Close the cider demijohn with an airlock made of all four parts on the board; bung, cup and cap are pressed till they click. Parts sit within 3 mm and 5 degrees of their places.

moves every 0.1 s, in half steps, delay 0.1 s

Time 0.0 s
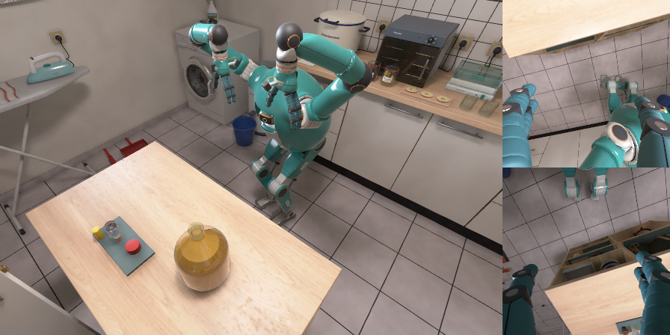C544 R464639514500600499554499416126t500425646i512574647m488574647e433603578 L520617436500600500447500585126t500575645i512426647m488426647e581596456

hold
R500496500e495506493 L500496500
R502484500e488512484 L502484500e503482506
R502468500e487506478 L504468503e505468509
R502456502e491494479 L504454503500500502500e503458504
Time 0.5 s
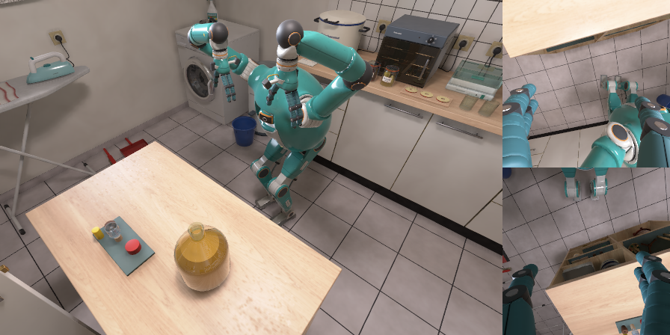C544 R464635514500600499554499416126t500425646i512574647m488574647e431604575 L520613436500600500446500584126t500575645i512426647m488426647e581592457

R504446503500500502500e497484479 L502446502e500454502
R502444500e502476484 L502444500e500454502
R502450500e503472490 L502450500498500502500e502454500
R502456502500500500500e504470497 L502456502e506456501
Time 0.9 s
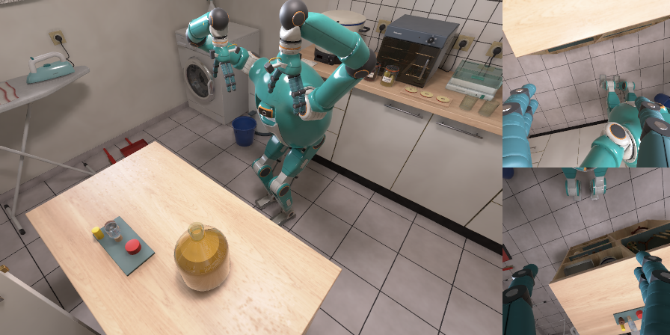C544 R464624514499600498554499416126t500425646i512574647m488574647e431599571 L521601437498600499447500585126t500575645i512426647m488426647e582582458

R502458500e506470499 L502458502e506454503
R502456500e508468499 L502456500e505452507
R502458500e510466501 L502458500e505450509
R500462500e510468503 L502460500e507450509
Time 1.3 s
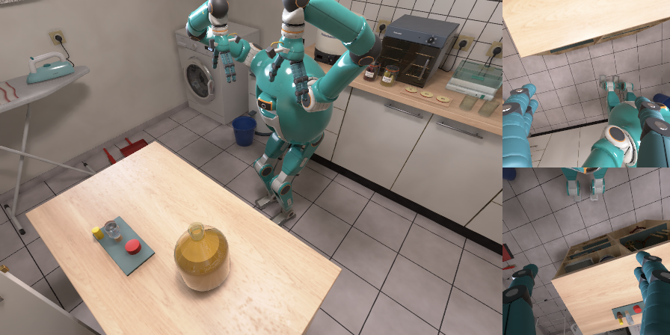C544 R465614514499600498554499416126t500425646i512574647m488574647e433592571 L521592437498600498447500585126t500575645i512426647m488426647e583572459

R500462500e513468506 L500460500e504446513
R498462500e517466508 L498462498e502446514
R496474497e517468512 L494474497500500498500e500450514
R492492497500500498500e513482512 L491492495e497460510
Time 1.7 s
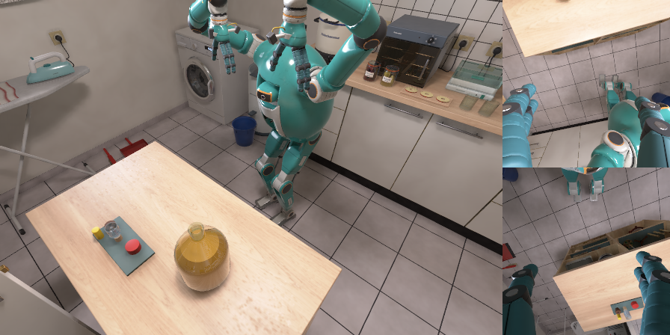C544 R465606514499600498554499416126t500425646i512574647m488574647e437585573 L521584437499600499447501585126t500575645i512426647m488426647e583561462

R493506495503500496500e505494507 L491504493502500498500
Re498506500 L495508495
R498502498500500500500
hold
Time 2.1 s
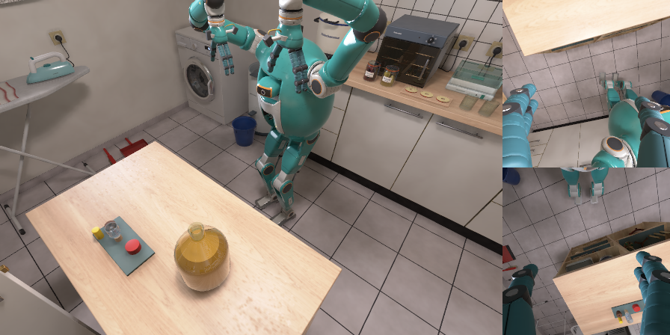C544 R463608513501600500554499416126t500425646i512574647m488574647e437585573 L519585436500600500447500585126t500575645i512426647m488426647e582559462

hold
B501500501
B503500507
B508500516
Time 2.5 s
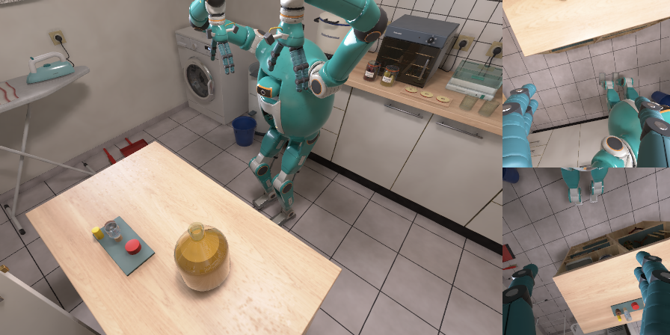C544 R464607513500600499554499416126t500425646i512574647m488574647e436584572 L520584436500600500446500584126t500575645i512426647m488426647e582558462

B513501526
B518501536
B523502545
B527502552
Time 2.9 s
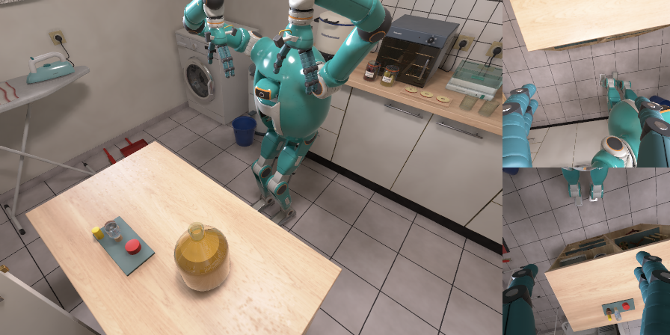C544 R463607501500600499563499422126t500425646i512574647m488574647e430584557 L527584430500600500438500578126t500575645i512426647m488426647e586559462

B530502559
R500500500 B532503566
B535504571
B538504576
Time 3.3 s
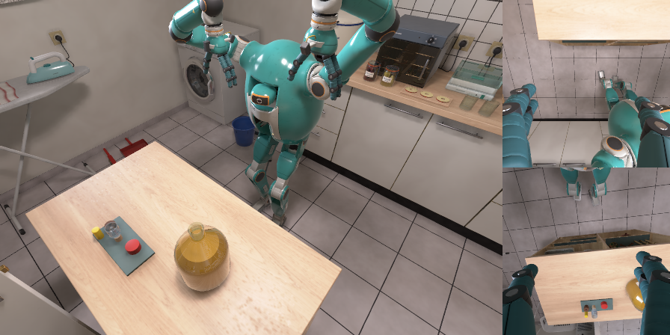C544 R465607478500600499576499435126t500425646i512574647m488574647e422584527 L542584420500600499424500565126t500575645i512426647m488426647e594559464

B540504579
B540504581
B541504582
B541504581
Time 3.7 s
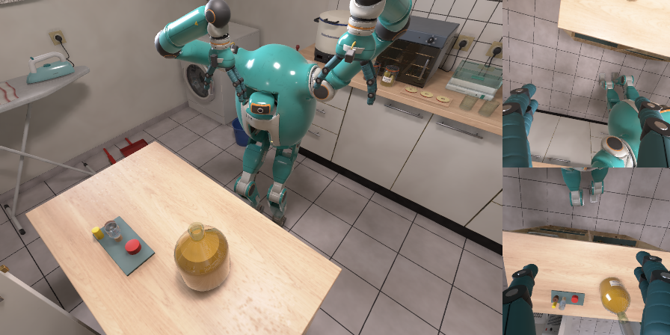C544 R474607450501600499590499456126t500425646i512574647m488574647e420584487 L562584412500600500411500545126t500575645i512426647m488426647e602559467

B540504580
B538504578
B536504574
B534503569
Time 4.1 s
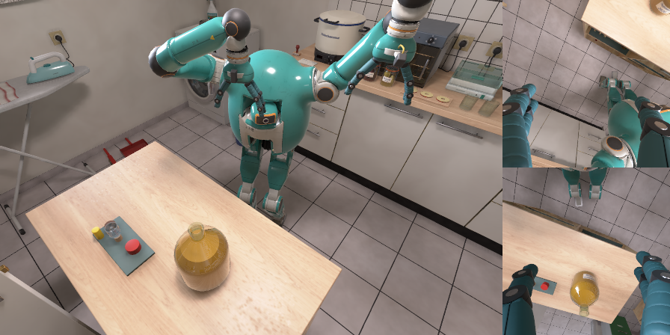C544 R489607425501600500597499478126t500425646i512574647m488574647e428584450 L583584409500600500403500523126t500575645i512426647m488426647e609559472

B532503563
B528502556
B524502548
B520501540
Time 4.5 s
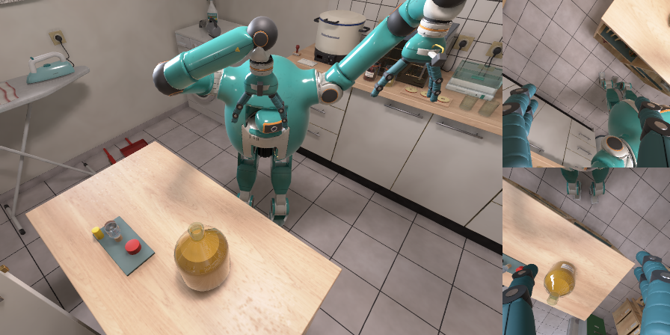C544 R503607410501600500600499495126t500425646i512574647m488574647e439584424 L599585410500600500400500506126t500575645i512426647m488426647e614559477

B516501531
B511501522
B506500512
hold
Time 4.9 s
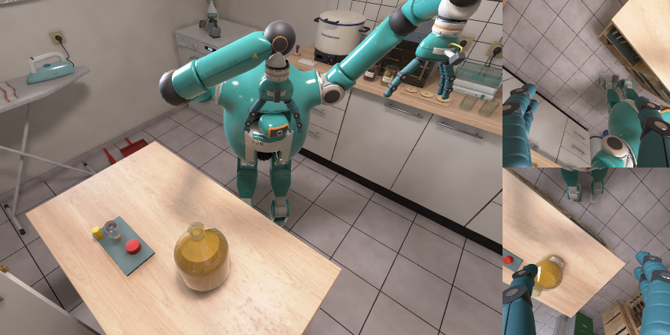C544 R510607404501600500600499502126t500425646i512574647m488574647e445584413 L606585412500600500400500499126t500575645i512426647m488426647e616558479

hold
hold
hold
hold
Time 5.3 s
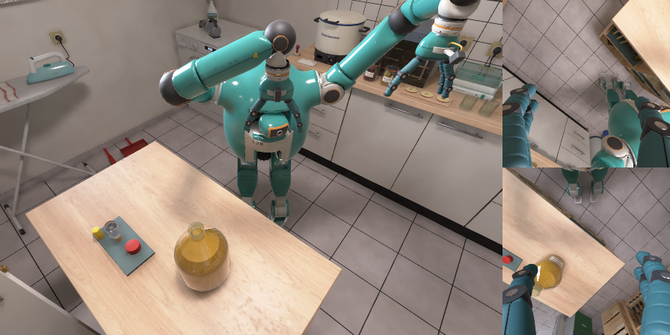C544 R510607405501600499600499502126t500425646i512574647m488574647e445584414 L605584412500600499400500499126t500575645i512426647m488426647e615558479

hold
hold
R480510497t500503500i500497500m500497500e475498505
R458520494t500512500i500489500m500489500e448494511 L500500500
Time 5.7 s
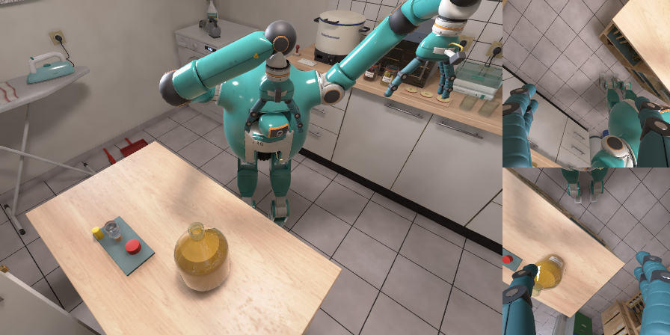C544 R508608405501600499600499502126t500426646i512573647m488573647e443584414 L606584412500600499400500499126t500575645i512426647m488426647e615558479

R435532491500498500500i500488500m500488500e422490522
R419540489t500510499i500489499m500489499e402488535
R405546487500498500500t500507499i500490499m500490499e397488545
R399550486500498498500t500506500i500489500m500489500e399508543
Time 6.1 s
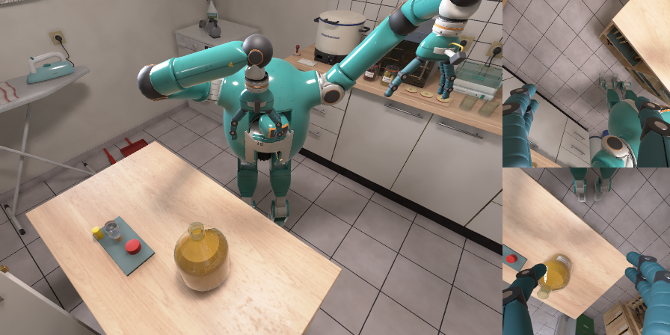C544 R492616402501600499600499503102t500439645i512558647m488558647e424582421 L605584412500600499400500499126t500575645i512426647m488426647e615559479

R397552486500496498500t500506500i500488500m500488500
R397550486t500506500i500487500m500487500
R397554486502498500500t500507500i500489500m500489500
R397552486502498500500t500508500i500495500m500495500
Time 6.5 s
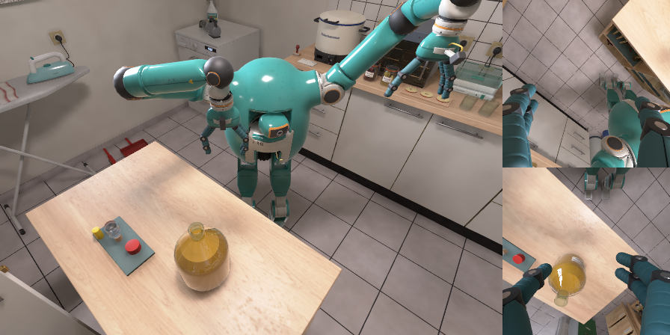C544 R470628400502600500600498505080t500447645i512544646m488544646e404590429 L605584412500600500400500499126t500575645i512426647m488426647e615559479

R397550486t500509500i500496500m500496500e432526555
R399552486500498500500t500509500i500498500m500498500
R399552486500496500500t500502500i500495500m500495500
R397554486t500518498i500483498m500483498
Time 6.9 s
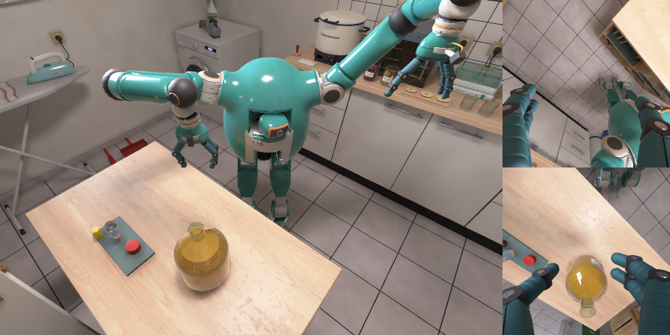C544 R448639397502600500600498507067t500456646i512540647m488540647e390596442 L605584412500600499400500499126t500575645i512426647m488426647e615558479

R397552486500498502500t500503500i500498500m500498500
R397552486500498500500i500504500m500504500
R399552486500498500500
R397552488498498500500
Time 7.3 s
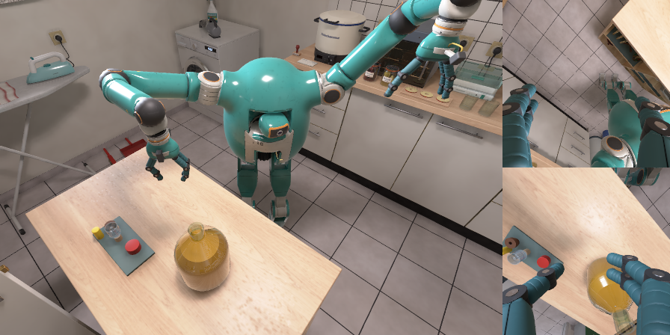C544 R426650394503600501600497509061t500460646i512538646m488538646e382600453 L605584412500600499400500499126t500575645i512426647m488426647e615558479

R397552488498496500500
R397554488
R399554486500498502500
R399554486500498502500
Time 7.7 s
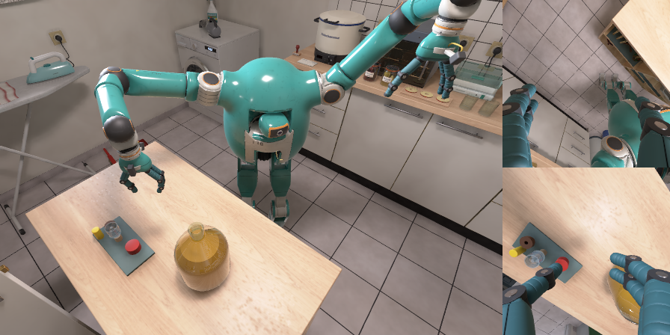C544 R404661391503600500599497511063t500459646i512539646m488539646e379603461 L605584412500600499400500499126t500575645i512426647m488426647e615558479

R399552488500498500500
R399552488500496500500
R399554486
R401554487500498500500
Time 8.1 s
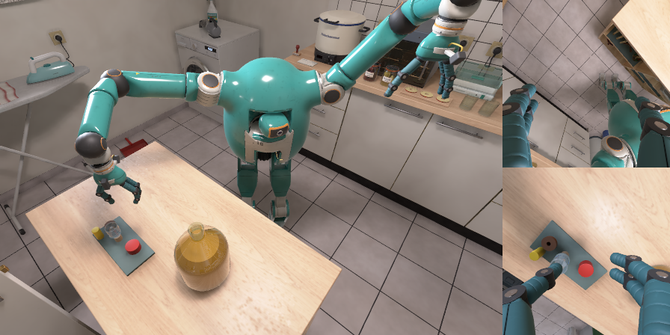C544 R382673388503600500599497513063t500459646i512539646m488539646e378606461 L605584412500600499400500499126t500575645i512426647m488426647e615558479

R409550490500498500500e503518480
R420542491
R441532492
R458524494
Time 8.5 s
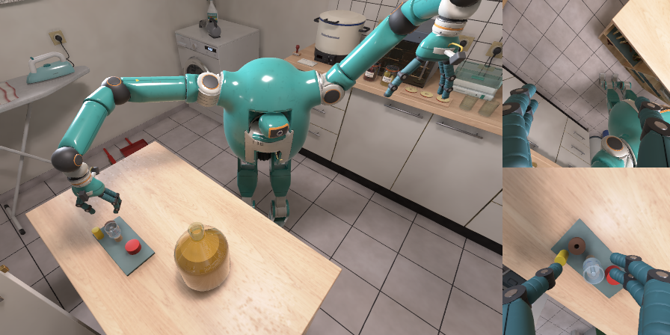C544 R365682386504600500599496514063t500459646i512539646m488539646e378611457 L605584412500600499400500499126t500575645i512426647m488426647e615559479

R478512497
hold
R500500500
hold
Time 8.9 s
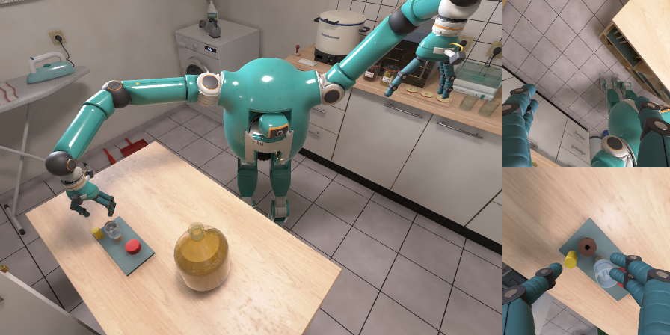C544 R362683386503600500599497514063t500459646i512539646m488539646e378612456 L605584412500600499400500499126t500575645i512426647m488426647e615558479

R500502502t500504500i500496500m500496500
R503510506500498500500t500506499
R505522511t500522496i500483498m500483498
R505536509500496502500t500505500i500496500m500496500
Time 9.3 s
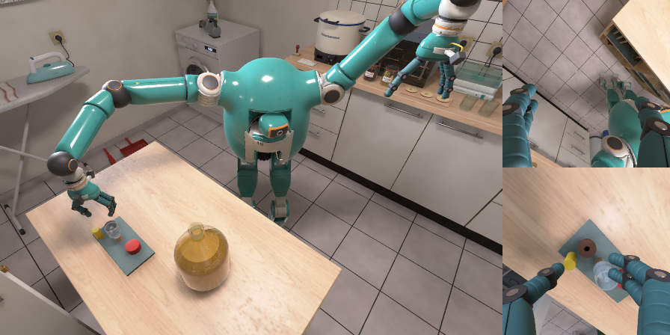C544 R362686387503600500599497515049t500467645i512534646m488534646e378612457 L605584412500600500400500499126t500575645i512426647m488426647e615558479

R503546506t500497501i500501501m500501501
R502550502i500506501m500506501
R500552500
R500548500
